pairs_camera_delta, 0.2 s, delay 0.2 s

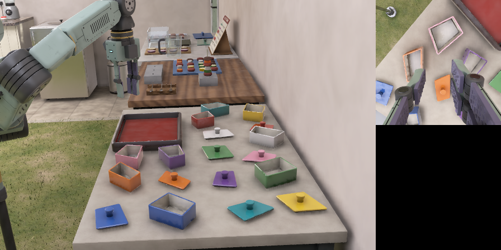R -179 -104 1250, 3 94 35, 71 -27 65, 33. Base. Camera 1409, -4 -94 -35

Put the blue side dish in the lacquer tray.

position x=+12 y=+11 z=-30 rotation rx=+0.9 ry=+30.0 rz=+10.8 grip=-6
